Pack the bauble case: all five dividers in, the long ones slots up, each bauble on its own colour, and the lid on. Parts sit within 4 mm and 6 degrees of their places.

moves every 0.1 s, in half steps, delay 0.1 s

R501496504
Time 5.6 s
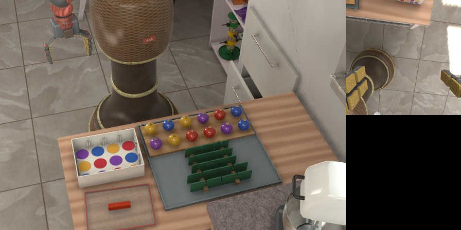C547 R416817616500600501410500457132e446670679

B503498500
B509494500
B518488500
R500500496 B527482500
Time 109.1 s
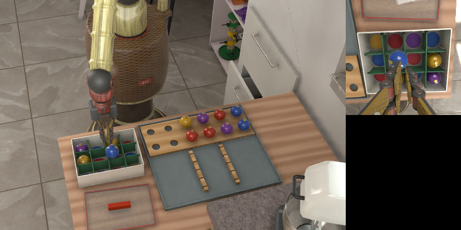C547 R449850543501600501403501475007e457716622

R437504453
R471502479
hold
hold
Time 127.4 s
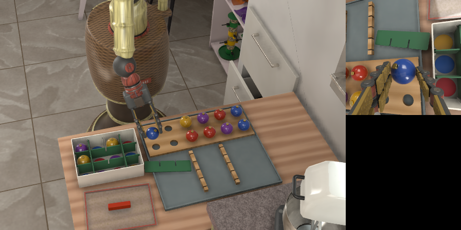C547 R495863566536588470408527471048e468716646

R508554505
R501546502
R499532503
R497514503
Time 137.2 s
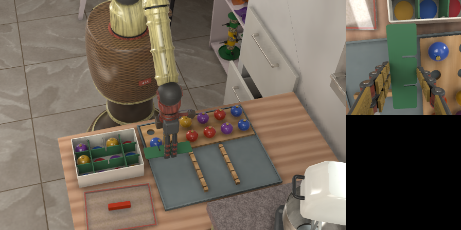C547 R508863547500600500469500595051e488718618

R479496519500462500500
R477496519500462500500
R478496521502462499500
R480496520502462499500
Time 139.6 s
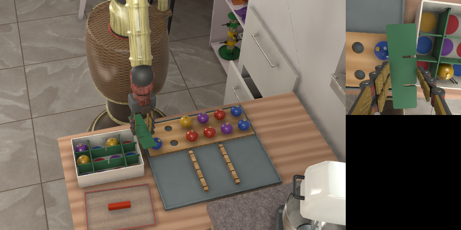C547 R483862570498600502410499456051e476707629

R481496518501462502500
R481498518501462502500
R480500520501462502500
R480500520500462500500
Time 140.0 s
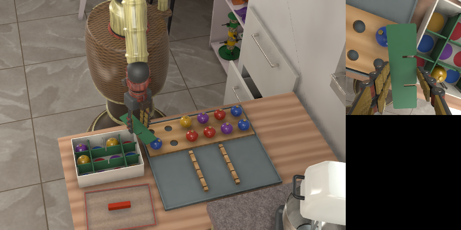C547 R480862573497600502424499435051e474706630

R482504520500464500500
R483512517500468500500
R490518512501478502500
R494520507501488502500
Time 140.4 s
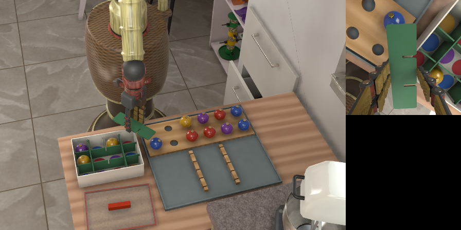C547 R476864577497600501444499417051e472706631

R499512503
hold
hold
R500496504
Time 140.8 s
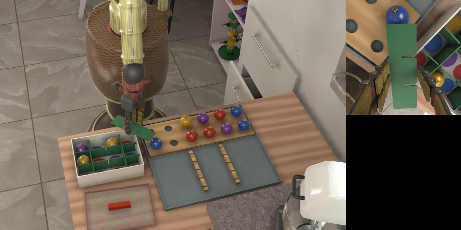C547 R475867577496600501448499414051e473708629

hold
R501498502499498498500
R500500500
R498502501500500500500
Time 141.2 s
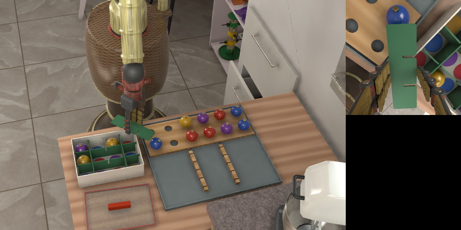C547 R475867577497600501449499414051e472708629

R501504502
R501506502
R501506502500500500517
hold
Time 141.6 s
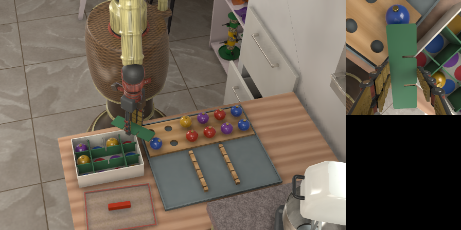C547 R475869577496600501449499414051e472709628

hold
hold
hold
hold
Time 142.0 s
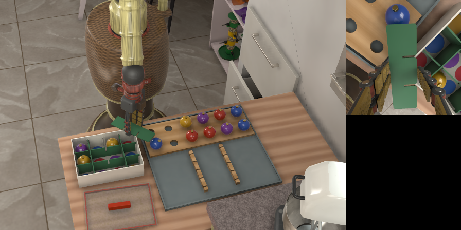C547 R475870577497600501449499414057e473709628

hold
hold
hold
hold
R501484502
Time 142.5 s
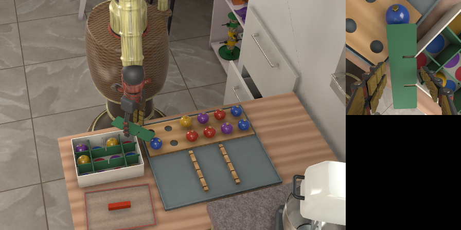C547 R475869577497600501449499414068e472709628

R501470502
R500460504491498505500
R502458510481498512516
R505466513475500514500
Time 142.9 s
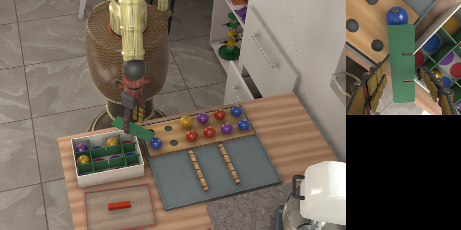C547 R475863578493600495450492414068e474704635

R507478512473500514500e523482538
R506488511472500515500
R508490510472500515500
R506490511472500515500
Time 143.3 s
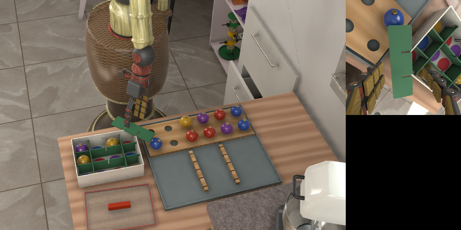C547 R476860579484596477451472417079e477701642

R503490514470500516500
R505492513468498518500
R505492513467498519500e516532547
R506492511466500517500
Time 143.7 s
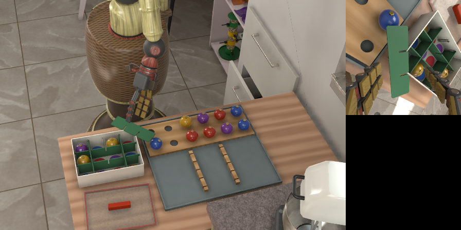C547 R478859582472586457457449426084e479707659

R506494511466500517500
R504494511466500517500
R503498514470500516500
R502502512473500514500
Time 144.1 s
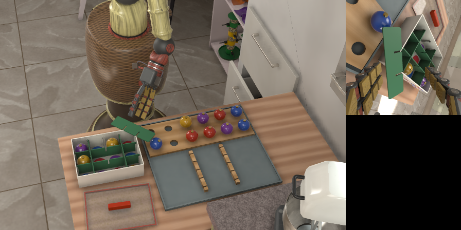C547 R479858584462566436466425443084e484717667

R501508508480500510500
R500510504489500506500
R499506503496500501500
R498500501
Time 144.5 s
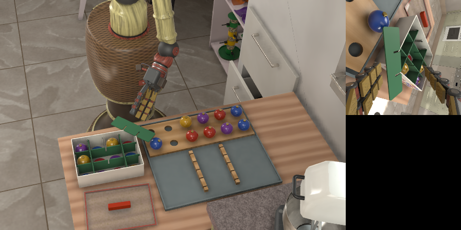C547 R480860585458558430471418450084e487722666

hold
R496498501500500500500
hold
R497500499
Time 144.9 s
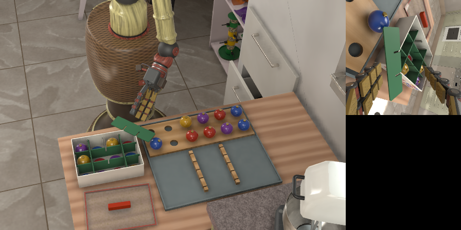C547 R480860585458558430470418451084e487723666

R492506490
R485512482
R481516479
R483516479
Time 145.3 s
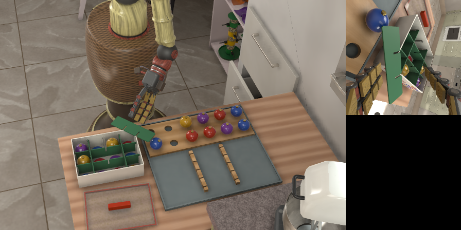C547 R478862582458558430470418450084e487724664

R484514480
R487510483
R493504492
hold
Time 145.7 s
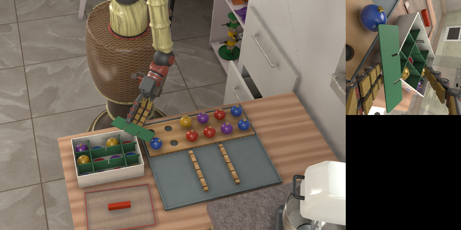C547 R476865578458558430470418450084e486728660

hold
R498496501500500500460
R498496501500500500460
R498498501500500500460
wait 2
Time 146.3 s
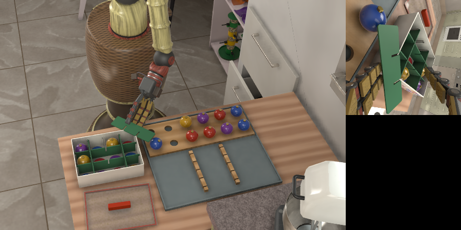C547 R476865578458558430471418450081e486728660

R496496501500500500460
R496496501500500500460
R498496501500500500460
R498498501500500500460
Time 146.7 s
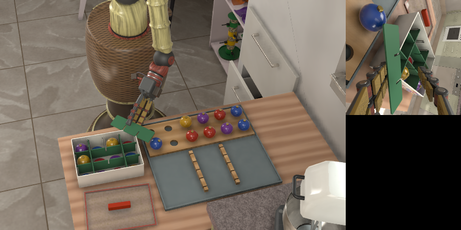C547 R475865578458558430471418450049e486728660

R498498501500500500460
R498498501500500500460
hold
hold
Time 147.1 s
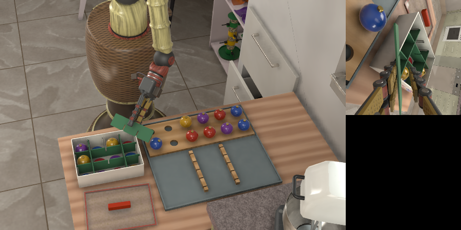C547 R476865578458558430471418450017e487728660

hold
hold
hold
hold
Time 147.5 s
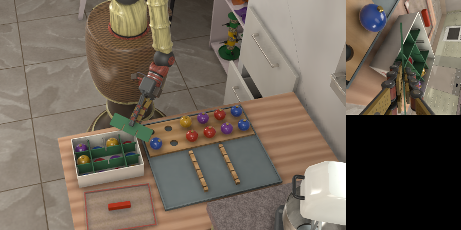C547 R476865578458558430471418450002e487728660

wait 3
R496496501
hold
hold
R498496501
R501486504
R504474509
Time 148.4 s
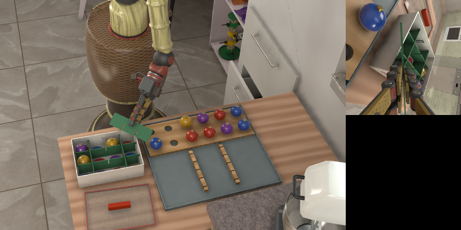C547 R475865578458558430471418450002e486727660

R505462513503500497500
R503460514511500494500
R500466506521500488500
R497476499528502485500
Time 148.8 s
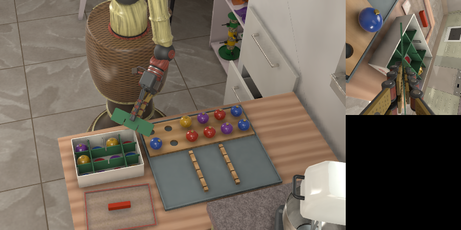C547 R477859581460561432469420448002e484721665

R496484495532502483500
R496488495534500483500
R496488495535500480500
R495488493533502481500
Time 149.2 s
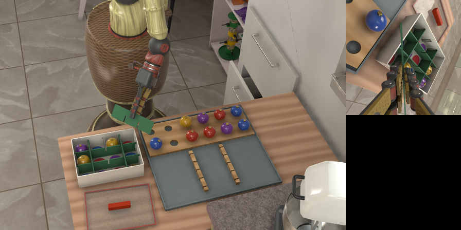C547 R476855580469581450460441430002e479707662

R493490494532502482500
R493492494530500484500
R493492494528500485500
R494494496528502485500e488484447
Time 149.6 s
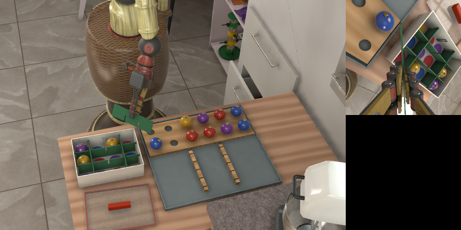C547 R476853579478592468454461420002e477699652

R494492496528502485500
R493490494530502482500
R490492491530506482500
R485492478523516483500
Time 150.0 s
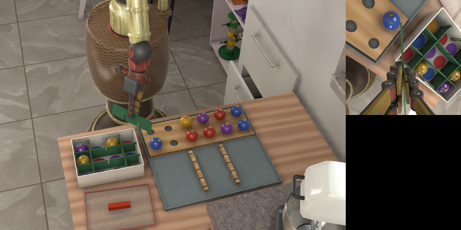C547 R474852578489599488449484415002e474697643

R475492467516524485500
R466496462505532490500
R462496457498536494500
R461496455497538497500
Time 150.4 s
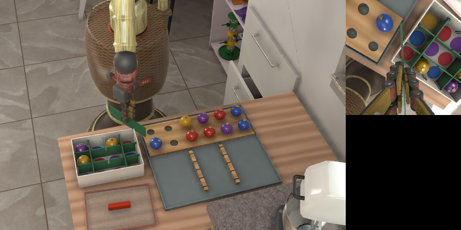C547 R469852570499600501433500426002e467701635

R461496455497538499500
R462498457497538499500
R461496455495538498500
R461496455495538498500
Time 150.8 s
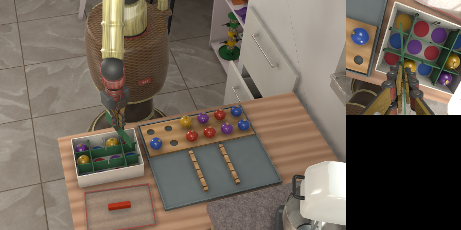C547 R460851560501600499415501447002e462704630

R462498457496536500500
R466504462496534500500
R473512468496528500500
R485520482496516501500
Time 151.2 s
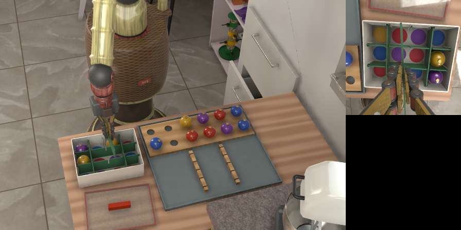C547 R453852551502600497405501468002e459707626

R496518495
R501508502
R501500504
hold
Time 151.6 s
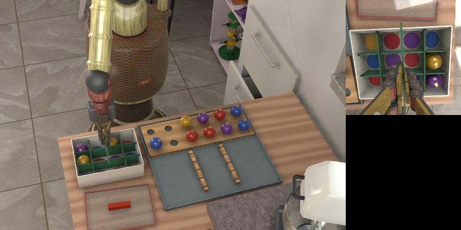C547 R451856548501600495403500475002e458710623

hold
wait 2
R503494503
hold
hold
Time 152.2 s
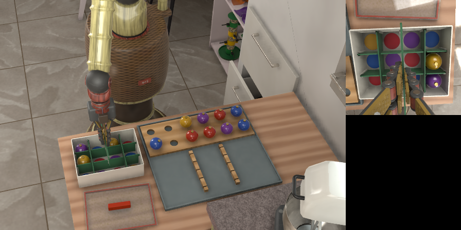C547 R451856549501600495403500475002e458710623

hold
R501504504
R502512506499500498500
R502518506
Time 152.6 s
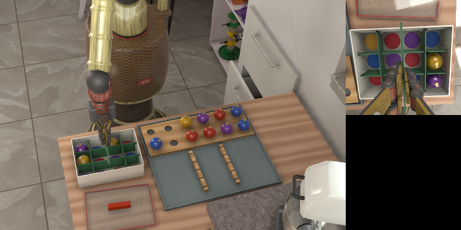C547 R452858549502600495403500475002e458710623

R501518504
R501516502
R501514502
R500510506
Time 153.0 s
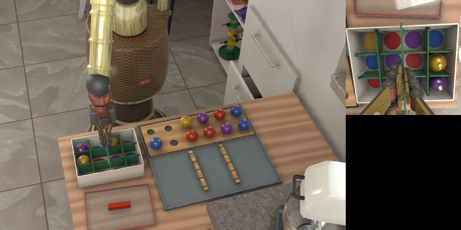C547 R452862549502600495403501475002e458713620

R499506509
R500502506503500501500
R501502502505500502500
R502506499508500503500
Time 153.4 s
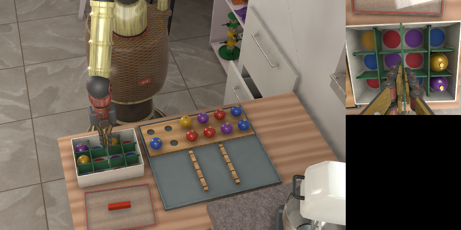C547 R452863550502600496403500475002e458713620

R502510499507500502500
R502514499504500500500
R501518502
R501524502
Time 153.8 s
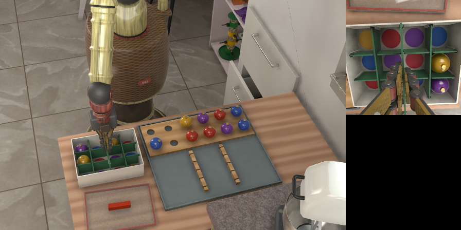C547 R452867549500600501403501475002e458716617

R501530502
R501536502
R501538502
R501530504
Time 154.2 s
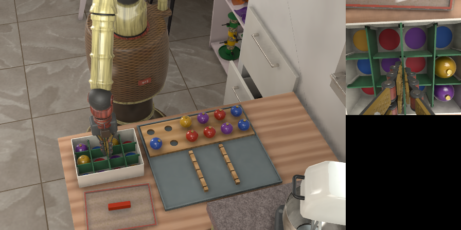C547 R452874549500600501403501475002e458721613

R501516504500500500514
R501502502
hold
hold
